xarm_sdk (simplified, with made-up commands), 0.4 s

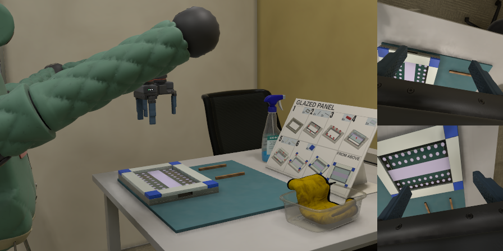R 557 240 235, 0 0 -100, -14 99 0, 110. L 655 427 224, 0 0 -100, 99 13 0, 110. Camera 233 -1225 476, 31 94 -18, 95 -32 -3
right.set_servo_cartesian([556.9, 240.0, 234.7, 179.9, 0.1, -172.2])
right.set_gripper_position(850)
left.set_servo_cartesian([655.0, 426.6, 224.4, 180.0, 0.2, 97.7])
left.set_gripper_position(850)

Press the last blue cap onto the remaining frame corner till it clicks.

finish()
